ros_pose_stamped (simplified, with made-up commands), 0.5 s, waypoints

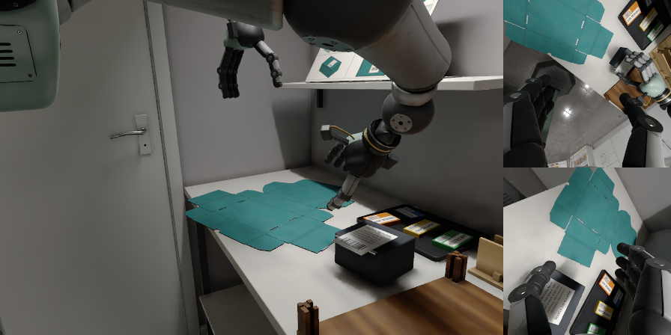R 604 -168 962, 6 72 -69, 64 50 58, 94, tips 0 -59 145, 23 53 146, 0 53 146, -23 53 146. L 509 3 1171, 5 -16 -99, 51 -85 16, 105, tips 0 62 147, 23 -61 147, 0 -61 147, -23 -61 147. Base. Camera 113 -671 1186, 47 84 -26, 86 -50 -6
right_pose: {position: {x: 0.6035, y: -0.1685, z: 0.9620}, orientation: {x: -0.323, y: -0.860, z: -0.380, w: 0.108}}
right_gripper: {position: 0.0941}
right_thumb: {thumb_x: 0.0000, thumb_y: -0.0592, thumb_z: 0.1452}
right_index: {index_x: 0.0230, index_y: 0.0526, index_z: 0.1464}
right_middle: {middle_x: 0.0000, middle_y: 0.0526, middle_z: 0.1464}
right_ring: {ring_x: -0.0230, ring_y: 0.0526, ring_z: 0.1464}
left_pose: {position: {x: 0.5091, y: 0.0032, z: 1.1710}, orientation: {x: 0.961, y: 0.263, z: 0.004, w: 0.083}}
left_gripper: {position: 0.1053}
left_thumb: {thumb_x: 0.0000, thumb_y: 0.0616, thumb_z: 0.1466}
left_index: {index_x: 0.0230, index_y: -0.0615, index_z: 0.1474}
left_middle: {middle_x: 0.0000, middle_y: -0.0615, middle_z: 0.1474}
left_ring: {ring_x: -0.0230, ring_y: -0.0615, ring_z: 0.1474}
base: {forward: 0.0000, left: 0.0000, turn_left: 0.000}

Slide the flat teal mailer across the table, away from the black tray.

right_pose: {position: {x: 0.6718, y: -0.0904, z: 0.9155}, orientation: {x: -0.262, y: -0.878, z: -0.400, w: 0.003}}
right_gripper: {position: 0.0758}
right_thumb: {thumb_x: 0.0000, thumb_y: -0.0497, thumb_z: 0.1449}
right_index: {index_x: 0.0230, index_y: 0.0460, index_z: 0.1464}
right_middle: {middle_x: 0.0000, middle_y: 0.0460, middle_z: 0.1464}
right_ring: {ring_x: -0.0230, ring_y: 0.0460, ring_z: 0.1464}
left_pose: {position: {x: 0.5275, y: 0.0455, z: 1.1379}, orientation: {x: 0.891, y: 0.432, z: 0.010, w: 0.142}}
left_gripper: {position: 0.0908}
left_thumb: {thumb_x: 0.0000, thumb_y: 0.0492, thumb_z: 0.1472}
left_index: {index_x: 0.0230, index_y: -0.0526, index_z: 0.1477}
left_middle: {middle_x: 0.0000, middle_y: -0.0526, middle_z: 0.1477}
left_ring: {ring_x: -0.0230, ring_y: -0.0526, ring_z: 0.1477}
base: {forward: 0.0000, left: -0.0001, turn_left: 0.000}
